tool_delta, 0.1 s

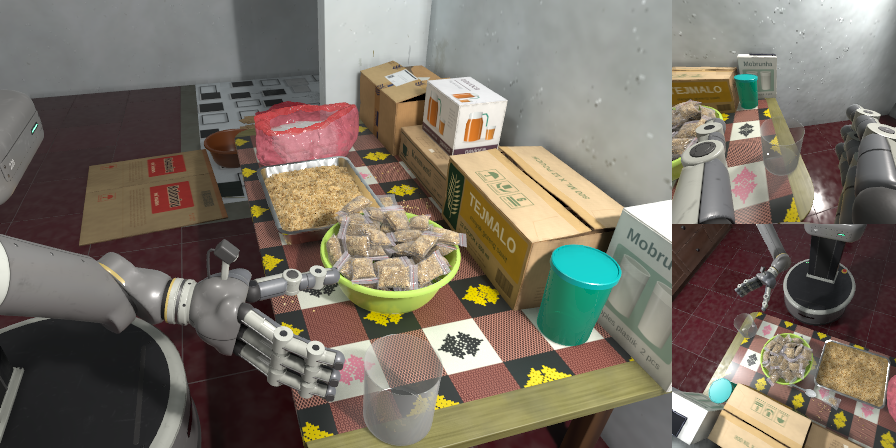R -18 474 471, 98 18 0, 0 0 -100, 152, tips 0 -93 176, 30 91 178, 0 91 178, -30 90 178. Camera 689, 0 56 83, 100 0 0

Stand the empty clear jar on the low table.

done
